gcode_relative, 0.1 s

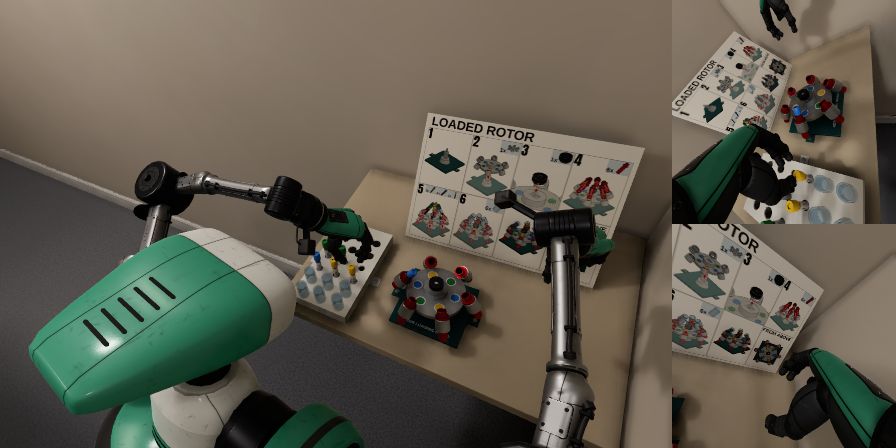R 648 -353 147, 0 -1 -100, 98 -19 0, 59, tips 15 10 124, 24 83 126, 6 84 125, -10 40 66, -21 39 59. L 486 3 93, -1 3 -100, -79 61 2, 19, tips 15 -30 124, 24 -64 125, 6 -64 126, -10 -40 66, -21 -40 59. Base. Camera 85 -391 806, 47 49 -73, 62 -78 -12

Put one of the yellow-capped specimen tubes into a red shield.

T1 G91 G1 X0.0 Y0.0 Z0.0 A0.0 B0.0 C0.0 S58.7
T2 G91 G1 X-0.2 Y0.4 Z-3.8 A-0.3 B0.1 C-0.2 S18.7
